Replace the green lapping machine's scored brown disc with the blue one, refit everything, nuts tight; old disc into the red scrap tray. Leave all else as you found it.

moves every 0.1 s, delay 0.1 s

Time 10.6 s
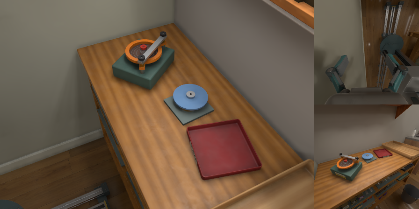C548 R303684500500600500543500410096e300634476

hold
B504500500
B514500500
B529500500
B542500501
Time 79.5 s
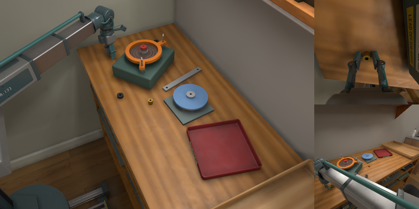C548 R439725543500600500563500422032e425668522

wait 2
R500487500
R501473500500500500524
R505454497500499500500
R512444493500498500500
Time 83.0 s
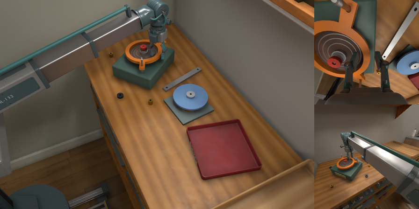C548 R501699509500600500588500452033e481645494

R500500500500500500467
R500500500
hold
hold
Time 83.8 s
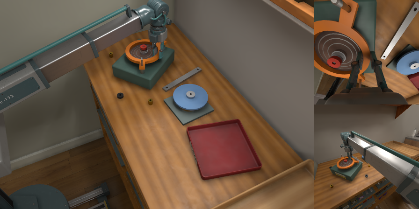C548 R501698509500600500588500452019e481645494

R500465500
R500461500
R500460498500499500500
R499459488500496500500
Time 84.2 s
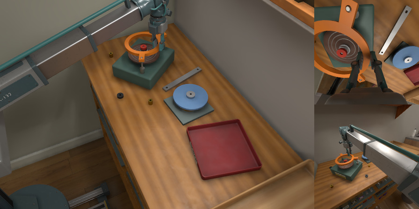C548 R501686509500600500588500452019e481635495

R498459475500492501500
R496466455500484501500
R495477440500476501500
R493491430500470501500
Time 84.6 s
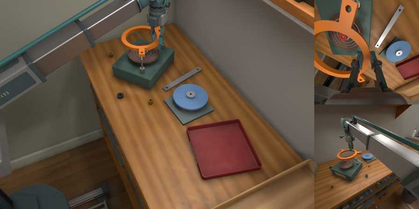C548 R500672496500600500595500468019e480621483

R493502426500468501500
R493513427499467501500
R494523429499466500500
R495533434499465500500
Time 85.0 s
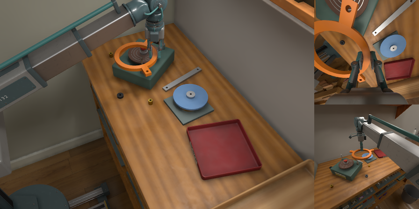C548 R497675470500600499600501508019e476625459

R495540438500465501500
R495548445500466501500
R496555452500466501500
R497562462499467501500
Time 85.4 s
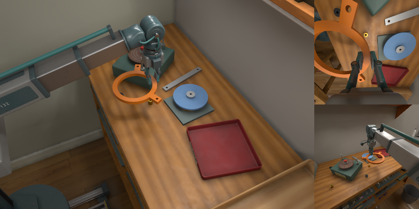C548 R496689451499600500590501544019e474635445

R498566470499468501500
R498565480499473501500
R498560487500480501500
R499547494500489500500
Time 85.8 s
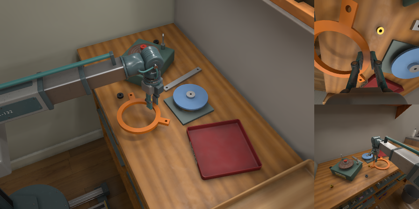C548 R495712441499600499567502574019e472655434

R500534498500495500500
R500520500
R500511500
hold
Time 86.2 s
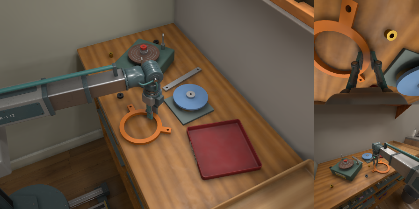C548 R495724440499600499562501578019e472667433

hold
hold
R500500500499500500512
hold
hold
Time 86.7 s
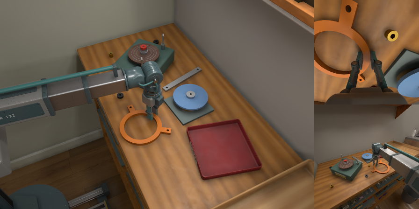C548 R495725440499600499562502578020e472668433

hold
hold
hold
R500490500
R500480500500501500512
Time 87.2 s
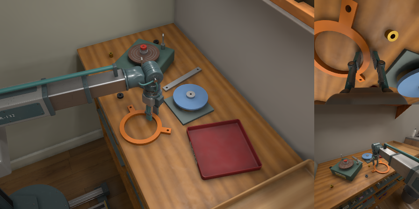C548 R495725440499600498562502578032e472668434

R499469502500504500500
R499464504500509500500
R499461507500517500500
R499460511500527500500
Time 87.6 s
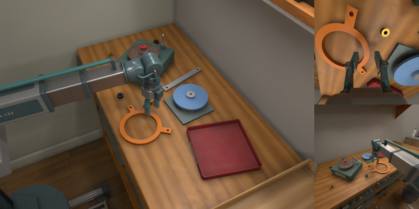C548 R495714441499600498567502574044e472660434

R498460517500539499500
R497462522500549499500
R496465526500557499500
R495468529500562499500
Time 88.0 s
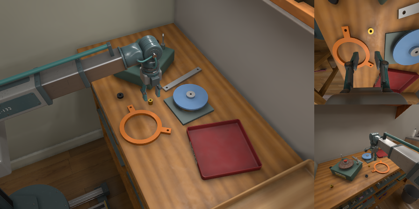C548 R494700447499600499594501534044e471648438

R495472533500565499500
R495474535499565499500
R495477537500566500500
R495479538500566500500
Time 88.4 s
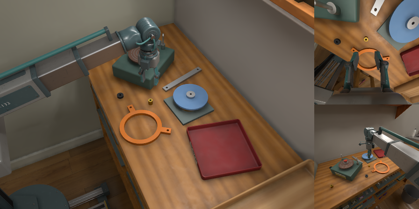C548 R492690459500600498590500457044e470639448

R494482540500566499500
R494484541500565499500
R494487542500566499500
R494488542500566499500
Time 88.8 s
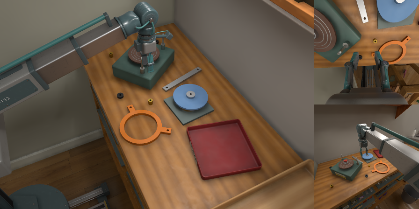C548 R490683473500600499532499405044e469633461

R494491543500566499500
R494492543500566499500
R494495544501566499500
R494496544501566499500
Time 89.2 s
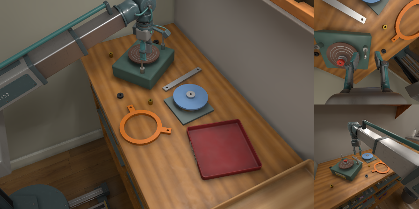C548 R488680488500600498454499411044e468629474

R493499544501566500500
R493501544501565500500
R494504542501565500500
R494507540500564499500
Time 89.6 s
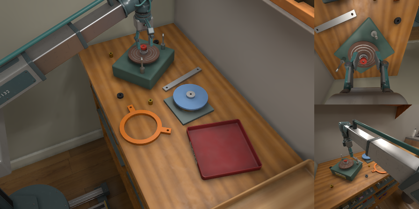C548 R486679504500600499404500472044e467628488

R495509534500558500500
R496512528500551500500
R497513519501540500500
R498513512501530499500
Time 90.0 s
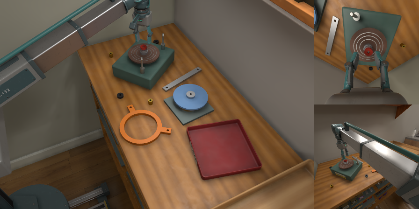C548 R485683516500600499408500539044e466631499

R499510506500519499500
R500508502500510500500
R500506501500504500500
R500504500
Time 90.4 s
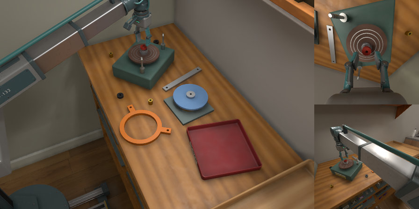C548 R484687518500600500419500559044e465634502

R500502500
hold
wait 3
R500511500
R500520500
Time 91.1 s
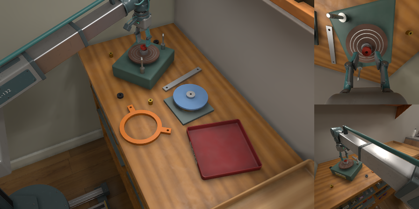C548 R484687518500600500419500559044e465635502

R500520500
R500512500500500500460
R500505500500500500460
R500502500500500500460
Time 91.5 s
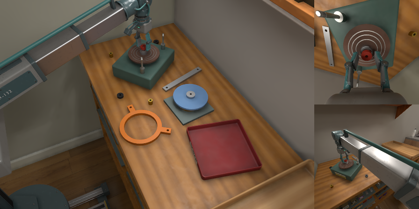C548 R484693518500600500419500559044e465640502

R500501500500500500460
hold
hold
hold
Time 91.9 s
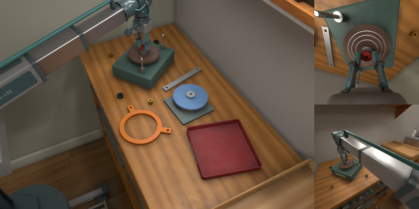C548 R484694518500600500419500559029e465641502

hold
R500500500500492500500
R500500500500481500500
R500500500500461500500
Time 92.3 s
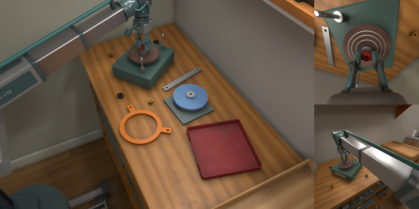C548 R484694518500600500418500558029e465641502

R500500500500444500500
R500500500500433500500
R500500500500430500500
R500500500500429500500
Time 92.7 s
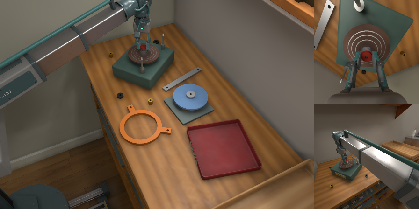C548 R484694518500600500400500492029e465641502

R500500500500429500500
R500500500500428500500
R500500500500428500500
R500500500500428500500
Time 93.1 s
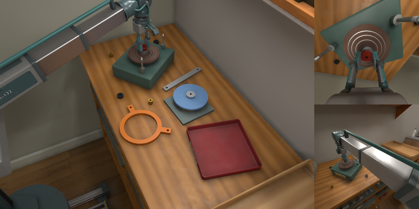C548 R484694518500600500442500418029e465641502

R500500500500429500500
R500500500499429500500
R500500500499428500500
R500500500499428500500
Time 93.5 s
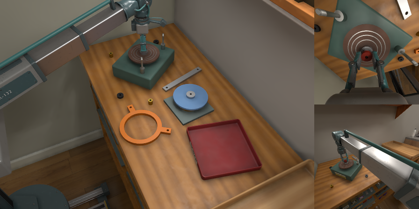C548 R484694518500600500515500401029e465641502

R500500500499428500500
R500500500499429500500
R500500500500429500500
R500500500500429500500
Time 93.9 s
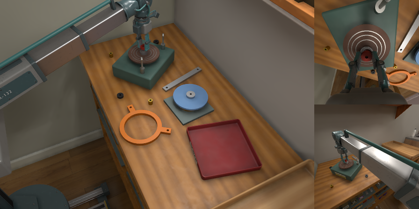C548 R484693518500600500585500448029e466641502

R500500500500428500500
R500500500500428500500
R500500500500428500500
R500500500500428500500
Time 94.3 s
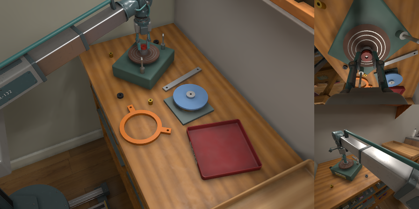C548 R484693518500600500595500532029e466640502

R500500500500429500500
R500500500500429500500
R500500500500429500500
R500500500500428500500
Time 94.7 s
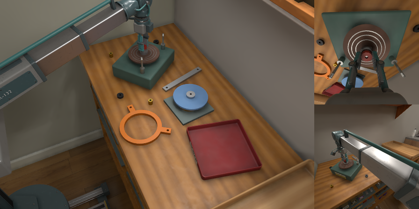C548 R484693518500600500536500593029e466640502

R500500500500432500500
R500500500500450500500
R500500500500472500510
R500500500500491500500
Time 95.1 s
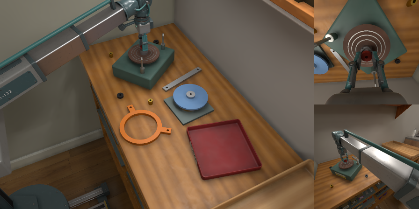C548 R484693518500600500454500589029e465640502

R500500500500505500500
R500500500500528500500
R500500500500551500500
R500500500500566500500
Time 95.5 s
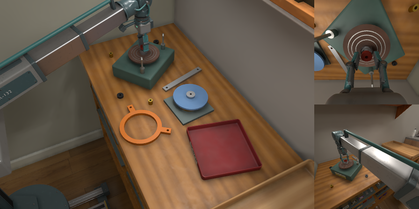C548 R484693518500600500460500592039e465640502

R500500500500572500500
R500500500500573500500
R500500500500574500500
R500500500500573500500
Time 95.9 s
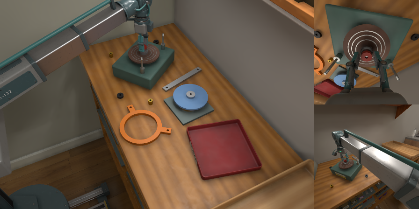C548 R484693518500600500551500586039e466640502

R500500500500573500500
R500500500500573500500
R500500500500574500500
R500500500500574500500
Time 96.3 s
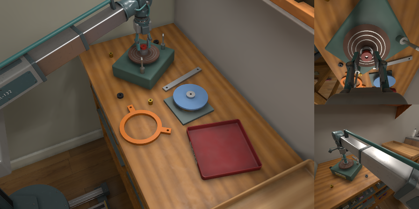C548 R484693518500600500597500525039e466640502

R500500500500574500500
R500501500500573500500
R500501500500573500500
R500500500500573500500
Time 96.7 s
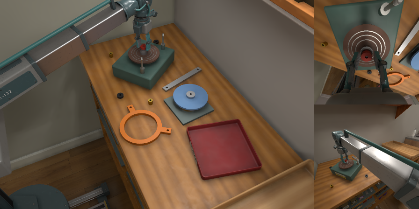C548 R484693518500600500579500439039e465640502

R500500500500574500500
R500500500500574500500
R500500500500573500500
R500500500500573500500
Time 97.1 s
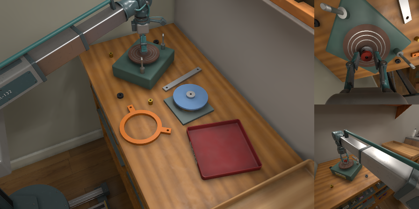C548 R484693518500600500502500400039e465641502

R500500500500573500500
R500500500500574500500
R500500500500574500500
R500500500500573500500
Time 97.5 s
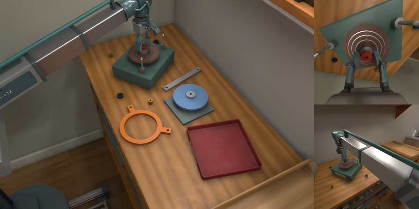C548 R484693518500600500423500436039e466641502

R500500500500573500500
R500500500500573500500
R500500500500569500461
R500500500500549500500
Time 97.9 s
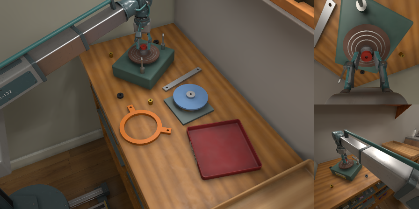C548 R484693518500600500402500520039e466641502

hold
hold
hold
hold
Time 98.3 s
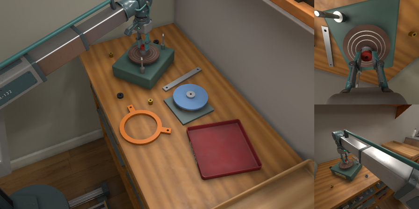C548 R484693518500600500419500559028e466641502

hold
hold
R500500500500475500500
R500500500500450500500
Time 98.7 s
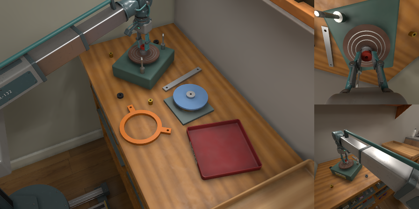C548 R484693518500600500419500559027e466641502

R500500500500432500500
R500500500500428500500
R500500500500427500500
R500500500500427500500
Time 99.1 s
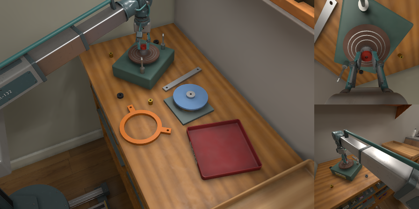C548 R484693518500600500400500494027e466640502

R500500500500427500500
R500500500500427500500
R500500500500426500500
R500500500500426500500
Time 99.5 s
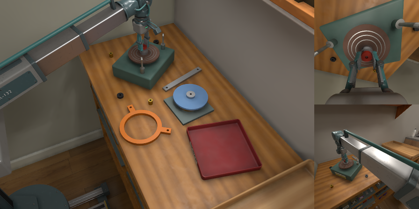C548 R484693518500600500442500419027e465640502

R500500500500426500500
R500500500500427500500
R500500500500427500500
R500500500500427500500
